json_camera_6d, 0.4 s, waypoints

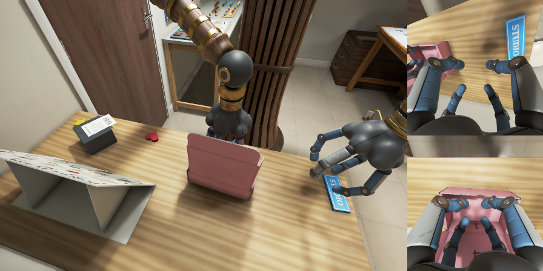R 72 41 639, 0 69 72, 49 63 -60, 48, tips 0 -34 179, 33 0 178, 0 34 179, -34 0 179. L 340 100 517, -35 63 70, 89 -1 46, 75, tips 0 47 178, 47 0 178, 0 -47 179, -47 0 179. Base. Camera 1396, 0 -69 -73
{"right": {"position": [0.072, 0.041, 0.639], "rotation": [0.872, -0.352, 0.339, 0.489, 0.633, -0.601], "gripper": 0.048, "thumb": [0.000, -0.034, 0.179], "index": [0.033, 0.000, 0.178], "middle": [0.000, 0.034, 0.179], "ring": [-0.034, 0.000, 0.179]}, "left": {"position": [0.340, 0.100, 0.517], "rotation": [-0.295, -0.779, 0.554, 0.890, -0.013, 0.457], "gripper": 0.075, "thumb": [0.000, 0.047, 0.178], "index": [0.047, 0.000, 0.178], "middle": [0.000, -0.047, 0.179], "ring": [-0.047, 0.000, 0.179]}, "base": [0.000, 0.000, 0.000]}

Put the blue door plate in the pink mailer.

{"right": {"position": [0.009, -0.026, 0.679], "rotation": [0.870, -0.388, 0.305, 0.485, 0.560, -0.672], "gripper": 0.048, "thumb": [0.000, -0.033, 0.178], "index": [0.033, 0.000, 0.178], "middle": [0.000, 0.034, 0.179], "ring": [-0.033, 0.000, 0.179]}, "left": {"position": [0.368, 0.100, 0.523], "rotation": [-0.046, -0.772, 0.634, 0.959, 0.143, 0.244], "gripper": 0.099, "thumb": [0.000, 0.060, 0.179], "index": [0.060, 0.000, 0.178], "middle": [0.000, -0.060, 0.179], "ring": [-0.060, 0.000, 0.179]}, "base": [0.000, 0.000, 0.000]}
